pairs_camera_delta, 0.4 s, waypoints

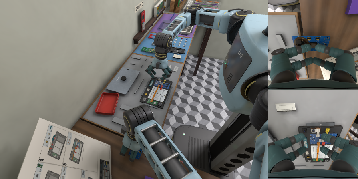R 138 -65 817, 0 77 64, 91 27 -32, 35, tips 19 -26 110, 19 25 110, -19 25 110, -19 -25 109. L -6 222 554, -7 64 76, -41 68 -61, 8, tips 19 12 109, 19 -12 109, -19 -6 107, -19 6 107. Base. Camera 586, -5 -68 -73

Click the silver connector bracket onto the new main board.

R: position x=-30 y=-45 z=+51 rotation rx=-7.2 ry=-2.3 rz=+2.3 grip=+1 thumb thumb_x=+0 thumb_y=-1 thumb_z=+0 index index_x=+0 index_y=+1 index_z=+0 middle middle_x=+0 middle_y=+1 middle_z=+0 ring ring_x=+0 ring_y=-1 ring_z=+0 | L: position x=+0 y=-1 z=+0 grip=-8 thumb thumb_x=+0 thumb_y=-5 thumb_z=-3 index index_x=+0 index_y=+6 index_z=-4 middle middle_x=+0 middle_y=+4 middle_z=-3 ring ring_x=+0 ring_y=-4 ring_z=-3 | base forward=+0 left=+0 turn_left=+0.0
